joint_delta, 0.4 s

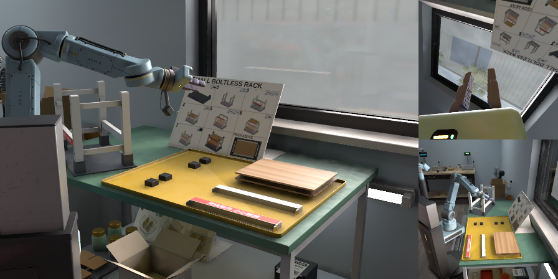R joints -16 25 -105 118 -55 -30 56, 246 -482 281, 28 -92 -29, 77 39 -50, 26. Torso joints 413. Base. Camera -1157 -288 492, 95 -16 -26, -17 -99 0

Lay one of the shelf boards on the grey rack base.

R722521627500534350349500
